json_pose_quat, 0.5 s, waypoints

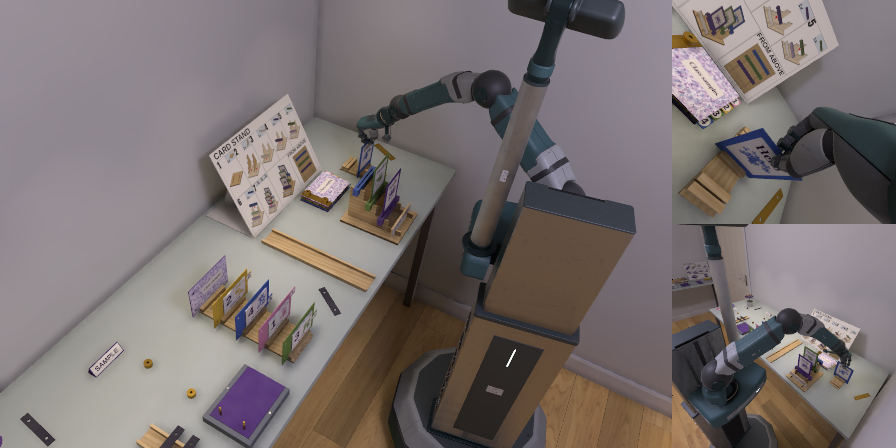R 436 593 142, 28 -6 -96, 20 98 0, 0, tips 16 41 124, 22 53 125, 5 54 125. Base. Camera -1155 282 1279, 70 18 -69, 30 -95 7
{"arm": {"position": [0.436, 0.593, 0.142], "rotation": [0.142, 0.101, 0.985, -0.015], "gripper": 0.000, "thumb": [0.016, 0.041, 0.124], "index": [0.022, 0.053, 0.125], "middle": [0.005, 0.054, 0.125]}, "base": [0.000, 0.000, 0.000]}

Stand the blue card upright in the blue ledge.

{"arm": {"position": [0.435, 0.593, 0.187], "thumb": [0.016, 0.050, 0.120], "index": [0.020, 0.047, 0.122], "middle": [0.004, 0.051, 0.123]}}
